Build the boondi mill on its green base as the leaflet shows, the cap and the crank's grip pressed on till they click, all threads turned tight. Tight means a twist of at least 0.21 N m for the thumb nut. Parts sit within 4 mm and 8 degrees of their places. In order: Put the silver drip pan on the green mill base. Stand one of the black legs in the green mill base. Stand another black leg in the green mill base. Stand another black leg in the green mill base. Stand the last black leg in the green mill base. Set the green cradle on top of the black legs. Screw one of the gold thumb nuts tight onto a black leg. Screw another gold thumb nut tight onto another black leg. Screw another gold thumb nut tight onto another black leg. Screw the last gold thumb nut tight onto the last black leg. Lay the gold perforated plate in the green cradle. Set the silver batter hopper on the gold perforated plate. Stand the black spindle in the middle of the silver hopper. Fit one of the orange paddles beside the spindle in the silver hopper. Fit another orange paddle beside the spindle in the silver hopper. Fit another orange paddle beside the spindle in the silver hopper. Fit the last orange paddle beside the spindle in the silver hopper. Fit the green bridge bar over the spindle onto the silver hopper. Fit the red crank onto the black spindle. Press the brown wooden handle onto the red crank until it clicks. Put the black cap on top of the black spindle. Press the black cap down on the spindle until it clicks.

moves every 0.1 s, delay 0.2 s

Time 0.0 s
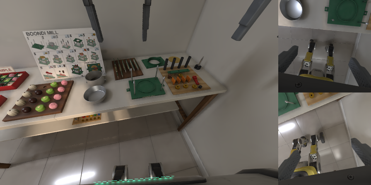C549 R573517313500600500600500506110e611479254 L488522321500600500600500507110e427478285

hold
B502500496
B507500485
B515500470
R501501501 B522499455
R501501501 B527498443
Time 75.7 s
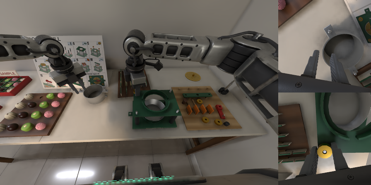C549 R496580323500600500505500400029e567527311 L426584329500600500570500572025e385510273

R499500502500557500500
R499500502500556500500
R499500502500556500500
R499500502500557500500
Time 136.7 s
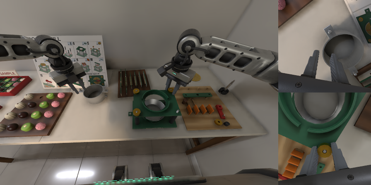C549 R537579325500600499450501586028e602534295 L426584329500600500570500572025e386509273

R501499501501522500511
R501499501501490500500
R500500501500460500500
R500500500500446500500
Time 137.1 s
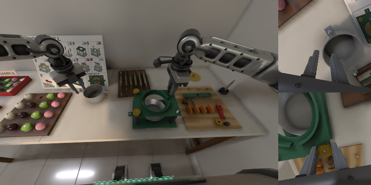C549 R537579325500600500494500600039e602535295 L426584329500600500570500572025e386509272

R500500500500444500500
R500500500500444500500e499495501
R500500500500443499500
R500500500500443500500
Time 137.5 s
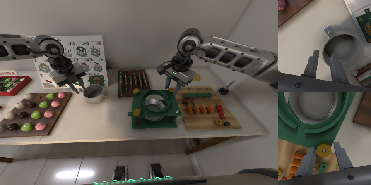C549 R537579325500600500426500567039e602534295 L426584329500600500570500572025e386509272

R500500500500444500500
R500500500500444500500
R500500500500443500500
R500500500499443500500
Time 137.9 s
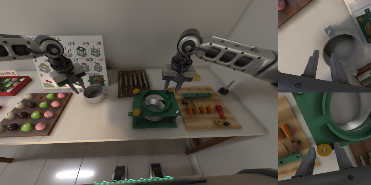C549 R537579325500600500401500489039e602534295 L426585329500600500570500572025e386509272

R500500500499444500500
R500500500500444500500
R500500500500444500500e501494500
R500500500500444500500
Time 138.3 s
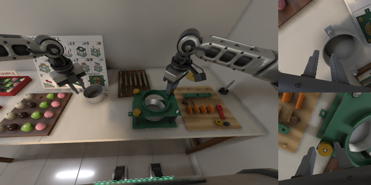C549 R537579325500600500442500419039e602533295 L426585329500600500570500572025e386509272

R500500500500444500500
R500500499500443500500
R500500500499443500500
R500500500499444500500
